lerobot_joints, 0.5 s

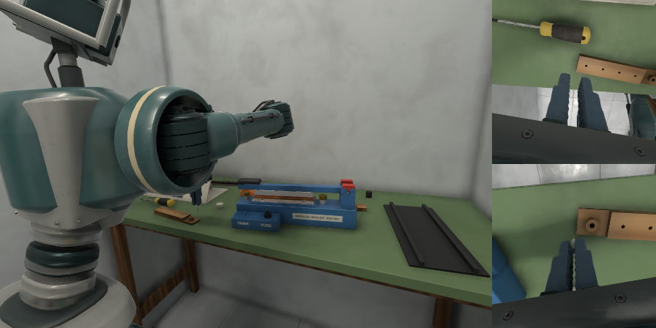R joints 93 14 -101 106 -91 79 -97, 368 11 80, 0 0 -100, -14 99 0, 5. L joints 109 53 -103 110 -79 89 -133, 426 230 185, 0 0 -100, -16 -99 0, 11. Torso joints 361. Base. Camera -276 -506 391, 87 43 -23, 43 -90 -6
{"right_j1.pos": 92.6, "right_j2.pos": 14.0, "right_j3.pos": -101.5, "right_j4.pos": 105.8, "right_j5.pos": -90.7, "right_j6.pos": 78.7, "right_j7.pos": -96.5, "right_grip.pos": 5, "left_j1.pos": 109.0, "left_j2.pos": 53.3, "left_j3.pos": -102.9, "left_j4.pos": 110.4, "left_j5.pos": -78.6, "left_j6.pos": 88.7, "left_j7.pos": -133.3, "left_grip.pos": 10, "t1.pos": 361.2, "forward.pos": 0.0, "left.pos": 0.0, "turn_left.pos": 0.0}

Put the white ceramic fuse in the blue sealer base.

{"right_j1.pos": 97.7, "right_j2.pos": 39.8, "right_j3.pos": -102.4, "right_j4.pos": 115.5, "right_j5.pos": -87.7, "right_j6.pos": 81.0, "right_j7.pos": -105.2, "right_grip.pos": 0, "left_j1.pos": 109.1, "left_j2.pos": 53.3, "left_j3.pos": -102.9, "left_j4.pos": 110.4, "left_j5.pos": -78.6, "left_j6.pos": 88.7, "left_j7.pos": -133.3, "left_grip.pos": 10, "t1.pos": 361.2, "forward.pos": -0.1, "left.pos": -0.1, "turn_left.pos": 0.0}
